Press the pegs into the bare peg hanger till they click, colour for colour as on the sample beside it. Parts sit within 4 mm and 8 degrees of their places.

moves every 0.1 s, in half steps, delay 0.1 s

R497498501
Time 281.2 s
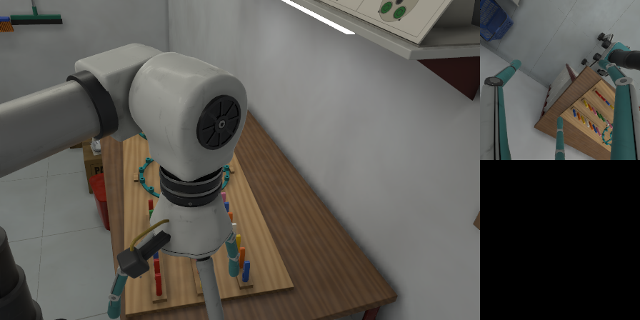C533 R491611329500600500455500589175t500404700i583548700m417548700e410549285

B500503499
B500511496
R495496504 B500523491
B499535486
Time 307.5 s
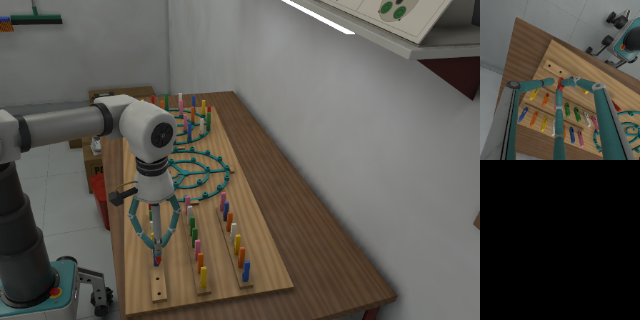C533 R464659409500600500475500597015t500480700i510504699m490504699e386572361

R531454620e579520551
R535478634e586524559
R538490641
R538494641
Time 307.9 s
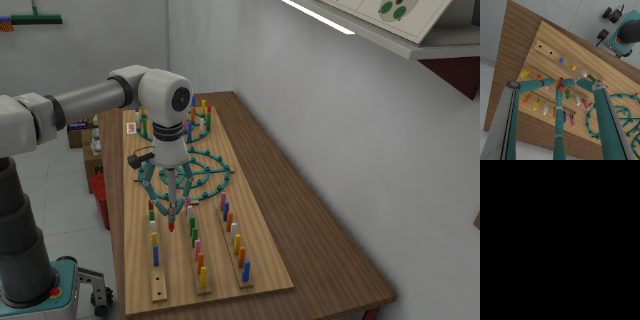C533 R470651427500600500475500597015t500480700i510504699m490504699e397573368

R537496642
R537498642
R537498642
R538498641
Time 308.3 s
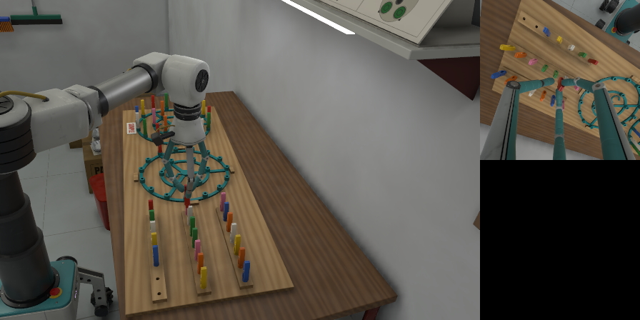C533 R477651450499600500475500597015t500480700i510504699m490504699e412578381

R537498642
R537498642e565510610
R535498641e563504618
R538496641499500497500
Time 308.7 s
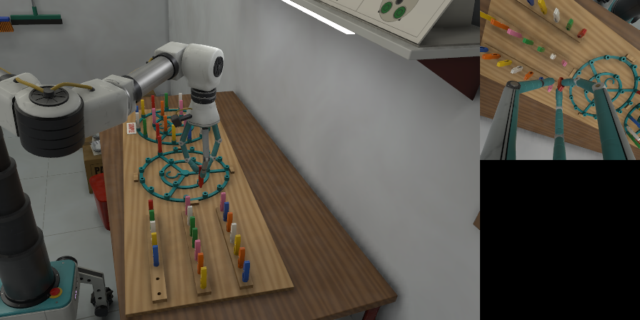C533 R484651472499600500475500597015t500480700i510504699m490504699e425581398

R538496641
R537496642
R535498641
R535498641
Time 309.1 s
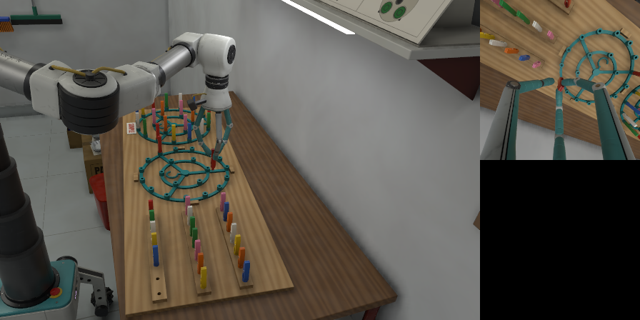C533 R491651494500600499475500597015t500480700i510504699m490504699e434581419

R535498639
R532498623
R525498603
R518498576
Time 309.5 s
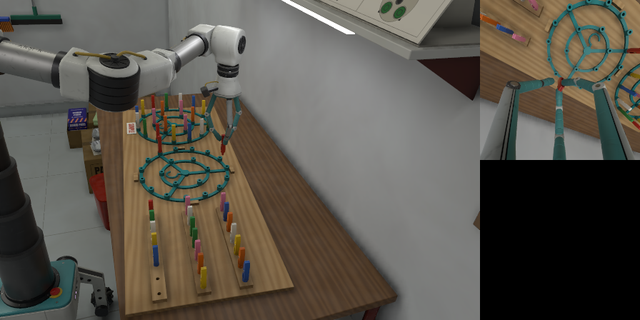C533 R497651515499600499475500597015t500480700i510504699m490504699e438581442

R512498555
R508500537
R505502524
R501500514501500498500
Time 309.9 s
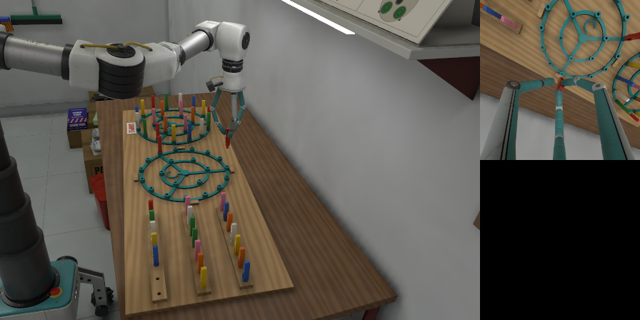C533 R499651524500600499475500597015t500480700i510504699m490504699e438580455

hold
hold
hold
hold
R497498501
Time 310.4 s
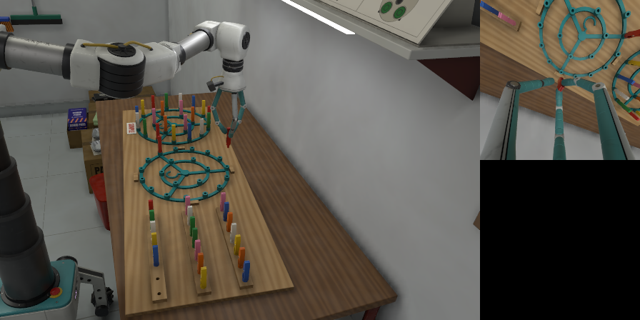C533 R500652525501600500475500597015t500480700i510504699m490504699e438580456

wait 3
R497528505496498502500e496502523
R498558508492496502500
R497580510
R496586507
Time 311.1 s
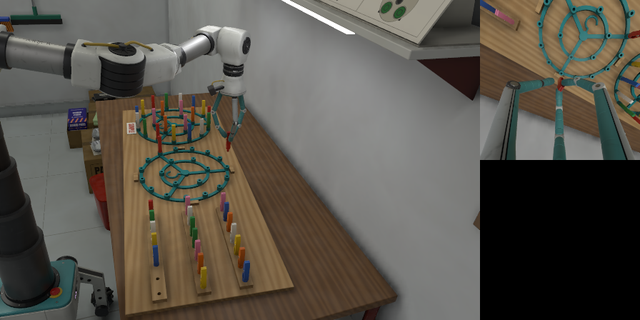C533 R500657526499600498474502596015t500480700i510504699m490504699e438581459

R496570502
R497554498
R497536501
R497528501
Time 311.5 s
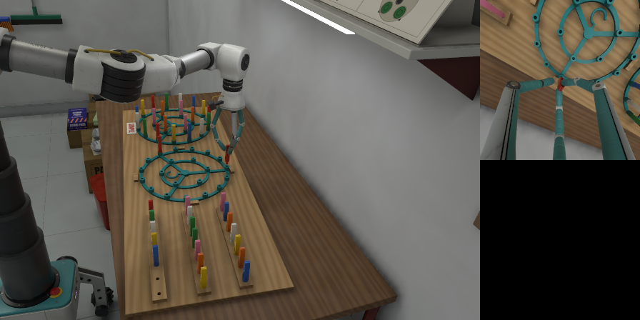C533 R500669526499600496473503596015t500480700i510504699m490504699e436586463

R496522502
R497516501
R497508501
hold
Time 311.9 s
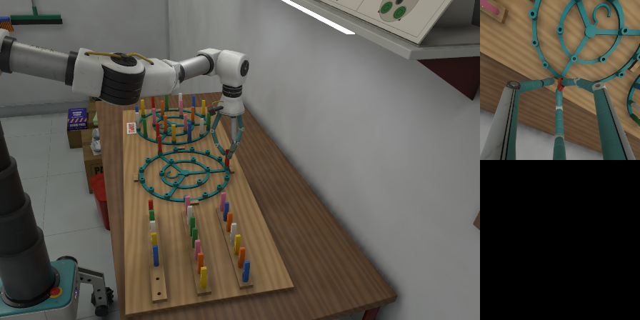C533 R500672526499600496473503596015t500480700i510504699m490504699e435588464

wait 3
Ri496500499m504500499
Ri500500501m500500501
Rt500499500i501501500m499501500
Rt500498500i501501500m499501500
Rt500497500i502501499m498501499
R496494502t500497500i502501500m498501500
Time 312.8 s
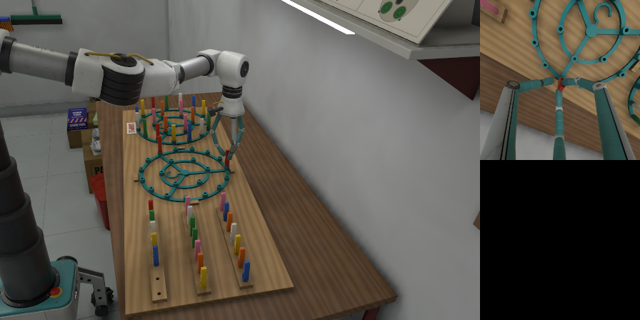C533 R500673526499600496473503596019t500478700i512505699m488504699e435589464

R495484501t500499500i502502500m498502500
R496472502t500502500i504504500m496504500
R496462502t500503500i504504500
R494462506m497503501
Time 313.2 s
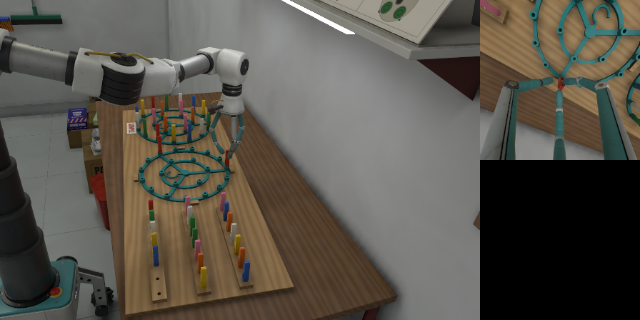C533 R500671526500600496473503596025t500478700i515508699m485508699e435588463

R494470506
hold
Rm500501500
hold
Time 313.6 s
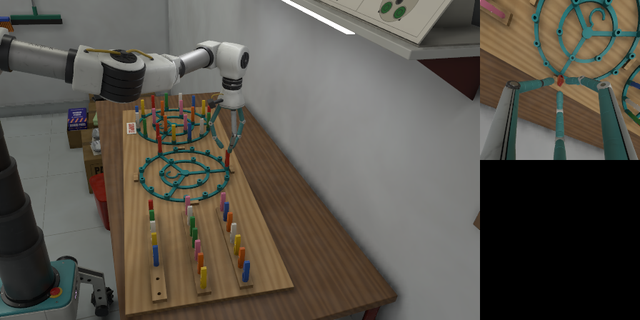C533 R500666527500600496473503596028t500479700i517510699m482510700e436586463

hold
Rt500504501i495497501m506497500
hold
Rt500505500i494497500m506496500
Rt500507499i493496499m506496499
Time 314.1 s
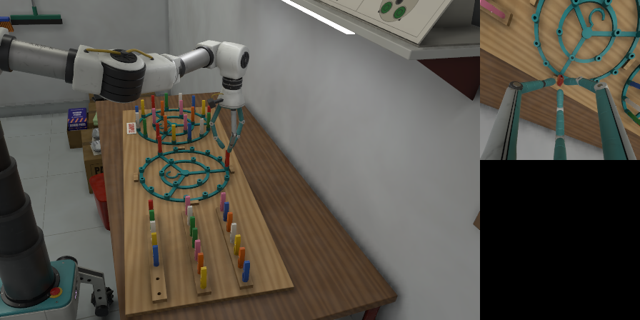C533 R500666527499600496473503596018t500483701i513507700m488508700e436586463

Rt500507499i493496498m507496498
Rt500507499i493496498m507496498
Rt500507499i495497499m505497499
hold
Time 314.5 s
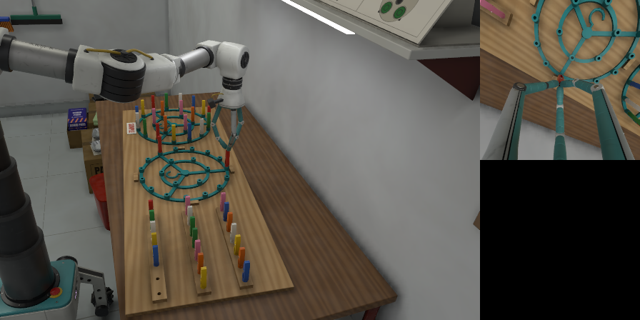C533 R500666527499600496473503596001t500491699i506503698m495503698e436586463

hold
Rt500503499
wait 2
R497504501
R496510502
R496520502
R496526502
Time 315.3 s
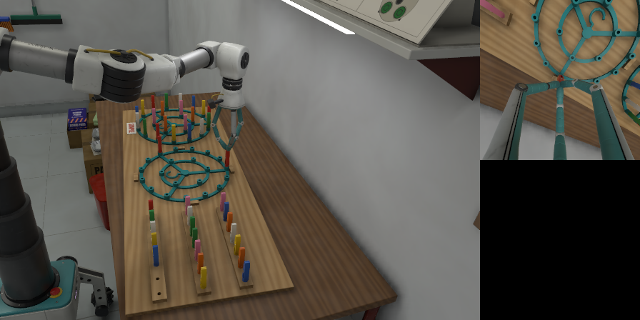C533 R500667527499600496473503596000t500494699i506503699m495503699e436586463

R497532501i497499499m504498499
R497540498i498500500
Ri498500500m503500500
hold
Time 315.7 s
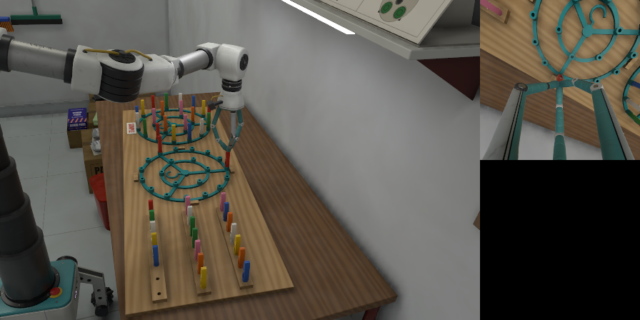C533 R500668527500600497473503596000t500493699i506501697m495501697e435587465

R498536496t500504499
Rt500507498
hold
hold
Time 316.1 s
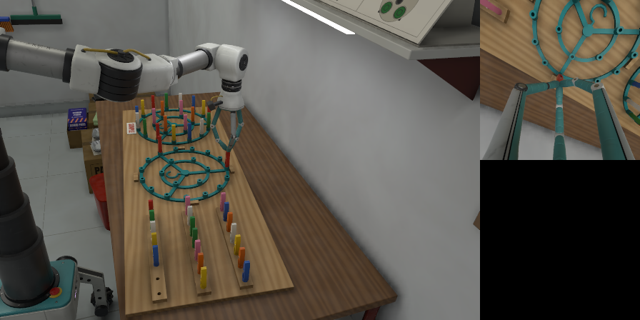C533 R500668527501600497473503596000t500493699i506501696m495501697e435587465

R495508497t500501500i499500501m501500501
R495480493t500499500i500499500m500499500e506486478
R488466472t500499500i501500500m499500500e512482447
R478456446t500498500i502501500m498501500
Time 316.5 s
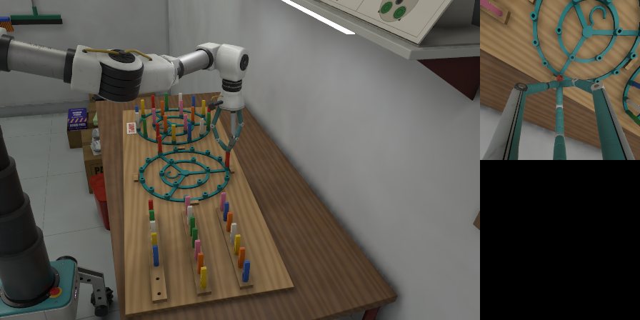C533 R500668527500600497473503596001t500492699i507502697m495502697e435587464

R464460414t500492500i507505501m493505501
R456476389t500488500i511508502m489507502
R453490375i509507502
R453496371502500501500i504504501m494504501
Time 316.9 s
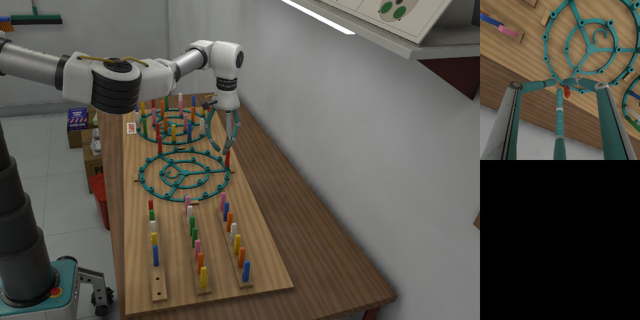C533 R495663513500600496473503596021t500482699i515508698m486507698e437586447

R451496369e478500355
R451496369
R450498368
R450498368
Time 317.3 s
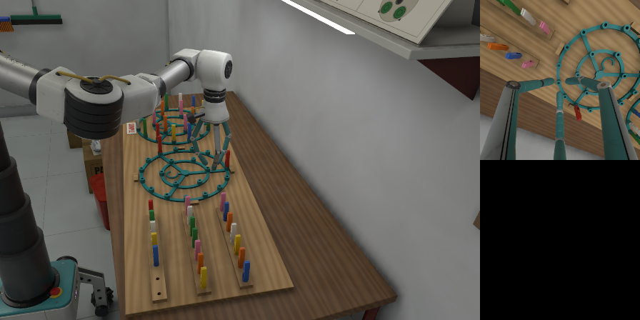C533 R488663492500600497473503596027t500480699i517510699m483510699e434586422

R452496368502502501500i501500500
R452496368
R452498368
R452498368
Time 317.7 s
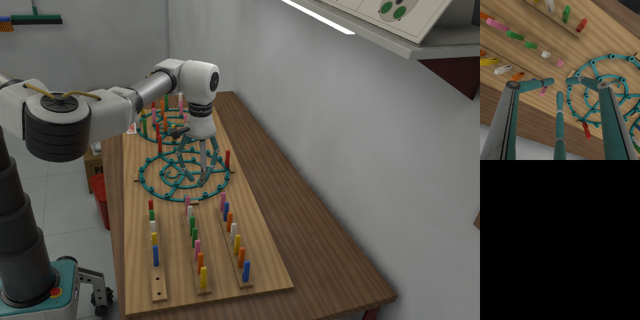C533 R480663471500600498474502597028t500480699i518510699m482510699e425586401

R451496369
R451496369e422468396
R451496369
R452498368502502501500
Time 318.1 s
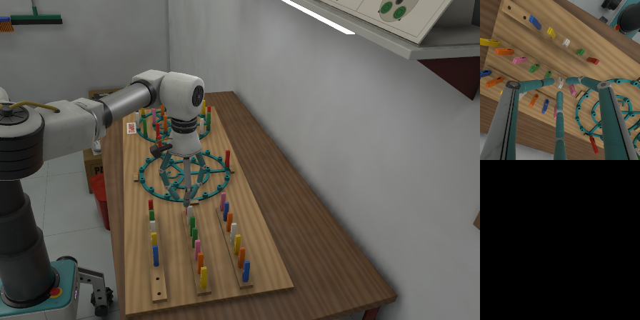C533 R473663450500600499474501597028t500480699i518510699m482510699e414583384

R452498368
R453500371
R457506387
R466512408
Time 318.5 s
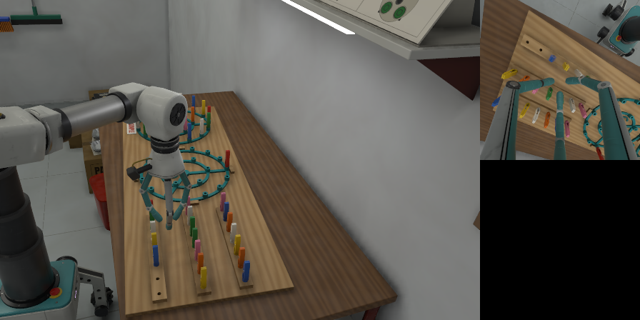C533 R465663428500600500475500597028t500480699i518510699m482510699e399577370

R475520436
R483522458500500500500
R489520475
R494516487
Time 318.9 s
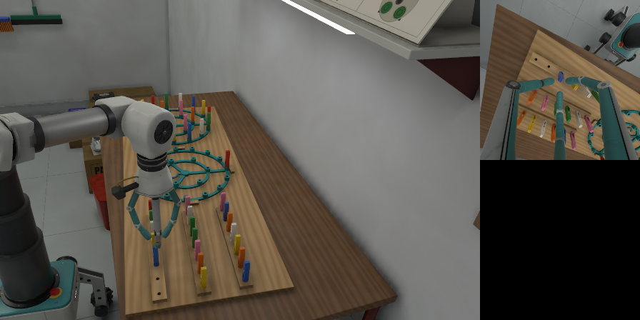C533 R461666418500600500475500597028t500480699i518510699m482510699e390575364

R496510495
hold
hold
hold
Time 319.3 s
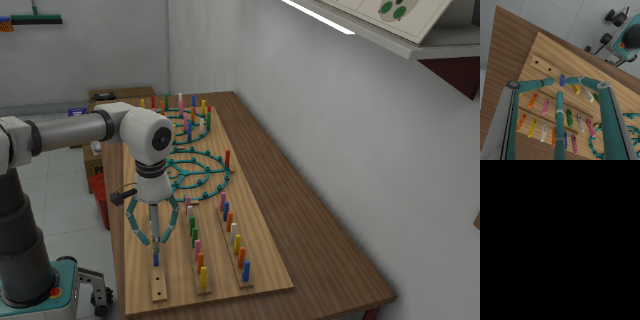C533 R461668417500600500475500597028t500480699i518510699m482510699e389575363

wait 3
R496512502500502500500
R494528503
R494536503
R496532502
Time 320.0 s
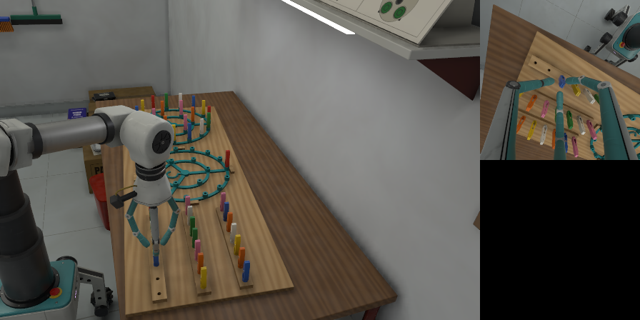C533 R461671417500600500476500597028t500480699i518510699m482510699e390575363

R497520501
hold
hold
hold
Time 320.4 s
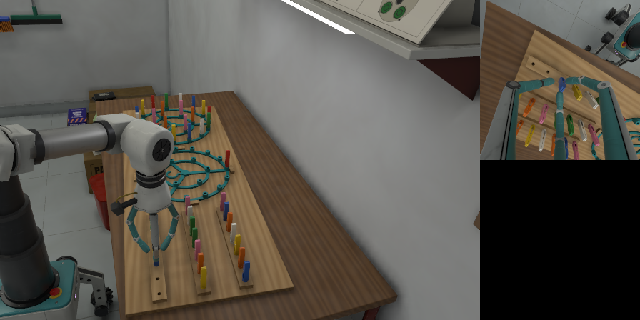C533 R461675417500600500476500597028t500480699i518510699m482510699e390577364

hold
Ri496498501m504498501
Ri493497499m507497499
Ri493496499m507496499
Ri492496498m508496498
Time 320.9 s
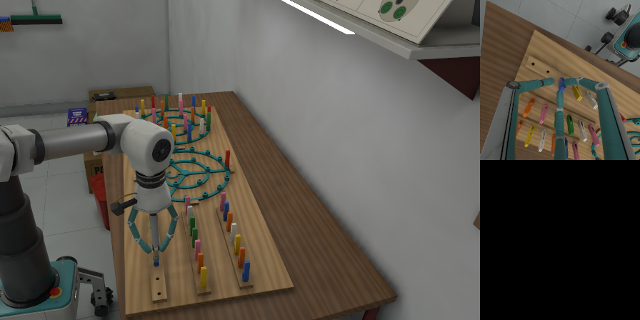C533 R461675417500600500476500597021t500480699i513508699m487508699e390577364

Ri493496499m507496499
Ri492496498m508496498
Ri493498498m507498498
hold
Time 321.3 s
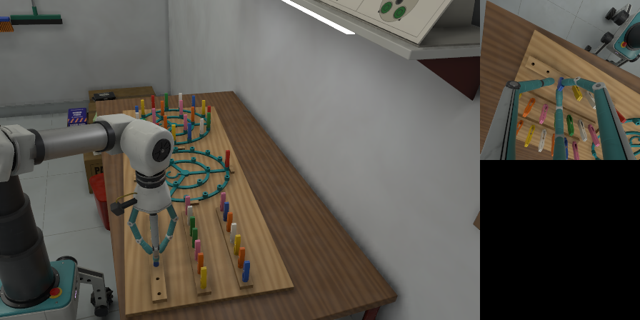C533 R461675417500600500476500597016t500480699i511504699m490504699e390577364

hold
R496478502
R496456502
R497422505
R498398511
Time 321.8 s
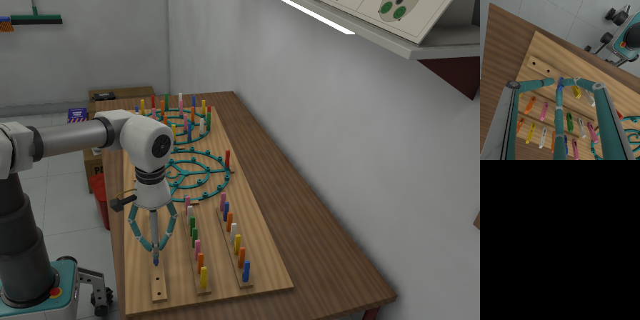C533 R461671417500600500476500597016t500480699i511504699m490504699e390576363

R505388535
R507396564
R512424598e556502535
R517452621e575510551
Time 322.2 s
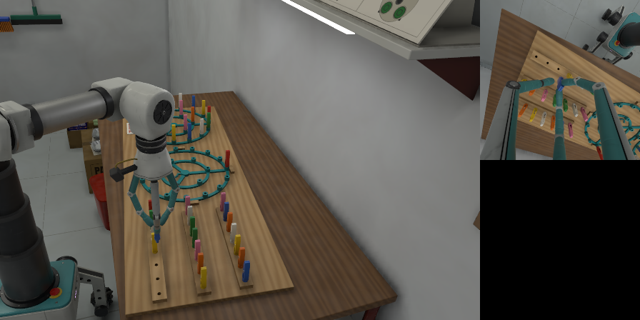C533 R462655423500600500476500597016t500480699i511504699m490504699e390573363

R518476636
R518490640
R519494641
R519496641
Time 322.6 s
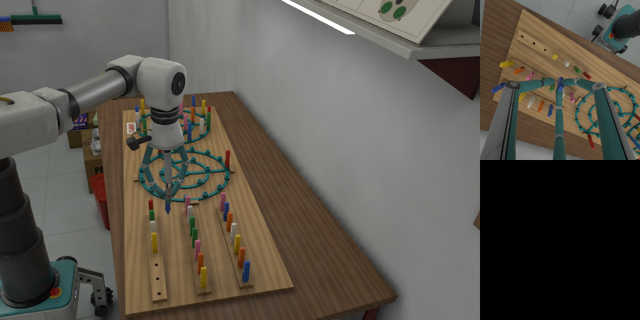C533 R465651443500600500476500597016t500480699i511504699m490504699e404576373

R518498643
R518498643
R518498643e570518599
R518496643501500498500e565514603
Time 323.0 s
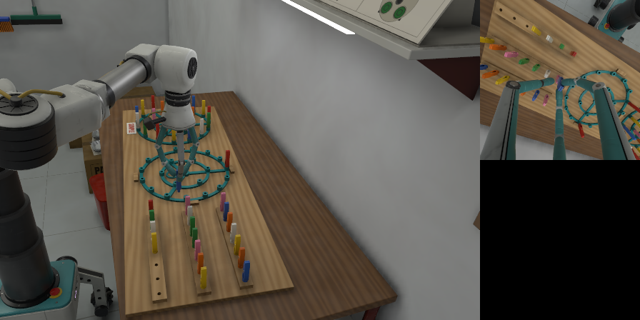C533 R469651466499600500476500597016t500480699i511504699m490504699e417580388

R518496643e560510607
R518496643e556510614
R518498643e550508617
R518498643
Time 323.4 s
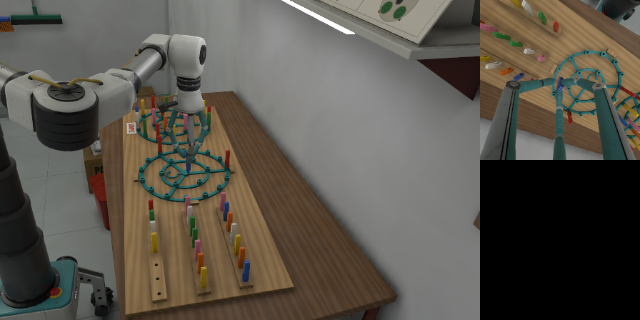C533 R473651488500600500476500597016t500480699i511504699m490504699e428582406

R518498643
R517498642
R518496640
R519496641
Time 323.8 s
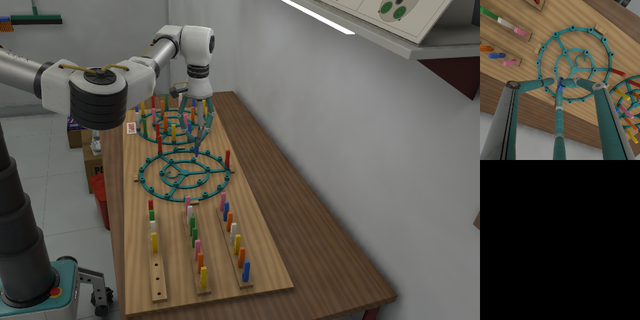C533 R477651511499600500476500597016t500480699i511504699m490504699e435583426

R519496641
R518496640
R513498624e497484628
R511498604
